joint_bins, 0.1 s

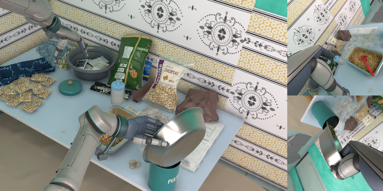R joints 69 53 109 108 -141 -76 -19, 679 -234 316, 75 -65 -11, 52 68 -51, 0, tips 14 41 121, 17 53 120, 4 52 123, -13 52 119, -28 63 107. L joints 165 -18 -18 117 66 -30 -41, 542 252 343, 0 0 -100, -100 -9 0, 93, tips 15 10 122, 21 -103 119, 4 -105 123, -13 -106 119, -28 -102 98. Torso joints 384. Camera 224 -919 1095, 38 70 -60, 91 -41 9

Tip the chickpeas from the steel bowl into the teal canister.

128 128 128 128 128 128 128 0 128 128 128 128 128 128 128 128 128 128 128 128 128 128 128 128 128 128 128 128 128 128 255 128 128 128 128 128 128 128 128 128 128 128 128 128 128 128 128
